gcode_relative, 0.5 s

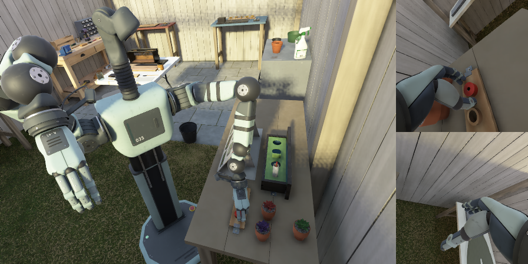R 498 -211 1395, 0 0 -100, 100 0 0, 81, tips 13 -10 103, 18 89 104, 3 90 105, -11 90 102. L 465 183 882, -1 0 -100, -88 47 1, 44, tips 13 -11 104, 20 -67 105, 5 -67 105, -8 -34 56. Base. Camera 857 -151 1693, -71 37 -60, 53 84 -12

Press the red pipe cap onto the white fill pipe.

T1 G91 G1 X0.0 Y0.1 Z0.0
T2 G91 G1 X-0.4 Y0.3 Z-9.7 A0.0 B0.0 C0.0 S43.5
T2 M100 (thumb) 0.0 -1.1 0.0
